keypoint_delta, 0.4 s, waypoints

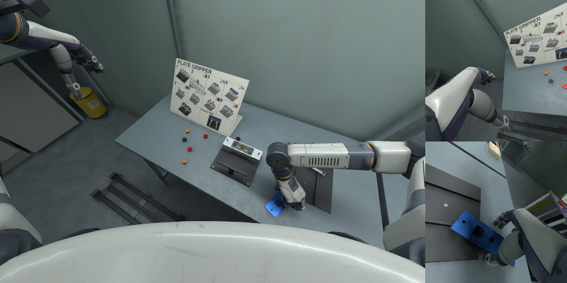R 298 599 151, 3 100 -5, 61 -6 -79, 68, tips 15 5 125, 24 88 126, 6 89 125, -10 40 66, -22 39 60. L -331 215 354, 0 100 0, -1 0 -100, 96, tips 15 12 123, 21 -106 124, 4 -106 125, -13 -107 122, -28 -104 102. Camera 628, 0 82 58, 100 0 0

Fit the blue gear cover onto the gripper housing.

R500514499497500505503500498t500500500i500500500m500500500r500500500l500500501 L500500500
